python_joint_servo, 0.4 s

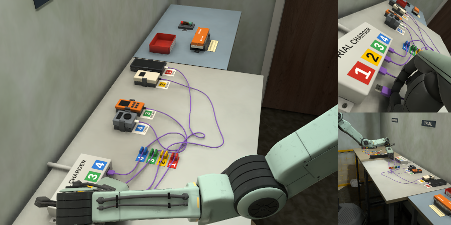R joints -52 41 53 -39 -106 111, 563 392 869, 9 -1 -100, 42 -91 5, 0, tips 22 48 129, 26 64 131, 8 54 75, -13 51 67. Torso joints 675. Base. Camera 83 643 1620, 56 -55 -62, -70 -71 1
arm.servo_j([-0.901, 0.707, 0.927, -0.672, -1.858, 1.945])
arm.gripper.move(0.000)
arm.move_thumb(0.022, 0.048, 0.129)
arm.move_index(0.026, 0.064, 0.131)
arm.move_middle(0.008, 0.054, 0.075)
arm.move_ring(-0.013, 0.051, 0.067)
torso.move(0.675)
base.move(0.000, 0.000, 0.000)

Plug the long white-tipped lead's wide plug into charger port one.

arm.servo_j([-0.906, 0.715, 0.907, -0.682, -1.856, 1.958])
arm.move_thumb(0.023, 0.056, 0.125)
arm.move_index(0.027, 0.056, 0.126)
arm.move_middle(0.008, 0.053, 0.076)
arm.move_ring(-0.013, 0.050, 0.068)
